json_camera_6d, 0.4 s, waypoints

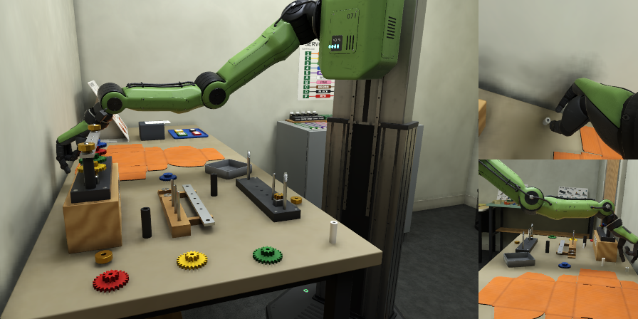R -450 26 952, -5 97 24, -100 -4 -4, 10, tips 15 29 124, 15 64 125, 6 44 75, -10 40 66. Base. Camera 312, 0 -97 -24
{"arm": {"position": [-0.450, 0.026, 0.952], "rotation": [0.031, 0.246, -0.969, -0.998, -0.040, -0.042], "gripper": 0.010, "thumb": [0.015, 0.029, 0.124], "index": [0.015, 0.064, 0.125], "middle": [0.006, 0.044, 0.075], "ring": [-0.010, 0.040, 0.066]}, "base": [0.000, 0.000, 0.000]}

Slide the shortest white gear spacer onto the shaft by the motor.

{"arm": {"position": [-0.451, 0.061, 0.956], "rotation": [0.075, 0.239, -0.968, -0.996, -0.032, -0.086], "gripper": 0.010, "thumb": [0.015, 0.028, 0.124], "index": [0.016, 0.065, 0.125], "middle": [0.006, 0.044, 0.075], "ring": [-0.010, 0.041, 0.065]}, "base": [0.000, 0.000, 0.000]}
